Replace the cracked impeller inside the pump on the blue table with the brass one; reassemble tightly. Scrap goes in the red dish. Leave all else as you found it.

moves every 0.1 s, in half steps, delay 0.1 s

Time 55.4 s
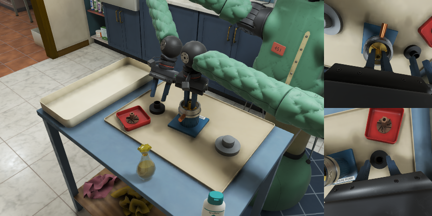C537 R492664479474589463418500558046e487567614 L524656456500600500416500555016e612607367

R500532500e500480475 L504526498
R500530500e499484478 L504520498
R503526501 L504514498
R503518501 L503508501
L503504501
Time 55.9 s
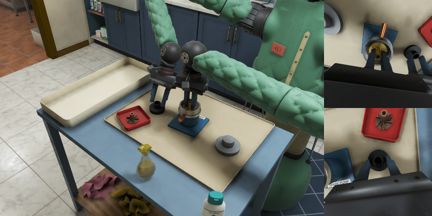C537 R491671479474589463418500558046e487566610 L524656456500600500416500555016e612607367

R503502501
R503500501500500500478 L504502500500500500516
hold
hold
hold
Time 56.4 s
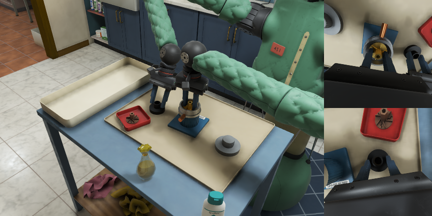C537 R491672479474589463418500558035e487566610 L524656456500600500416500555032e612607367

hold
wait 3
L502486499
R504498500 L502466499
R504484500 L503434501
R504468500 L507422496501500502532
